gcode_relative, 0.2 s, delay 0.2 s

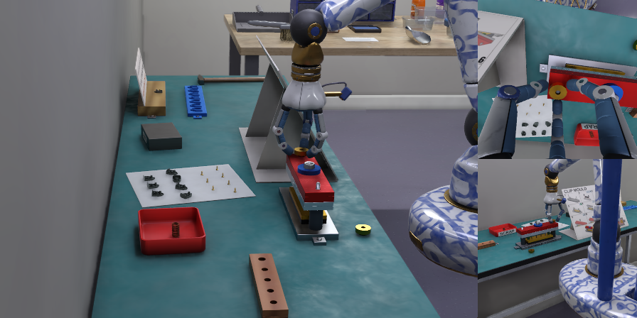R 459 -63 112, 1 0 -100, 50 87 0, 34, tips 0 -25 146, 22 13 146, -22 13 146. Base. Camera 948 1368 623, -23 -91 -34, -97 23 2

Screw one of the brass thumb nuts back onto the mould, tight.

G91 G1 X-0.4 Y-0.5 Z-0.1 A0.1 B0.1 C24.7 S34.4
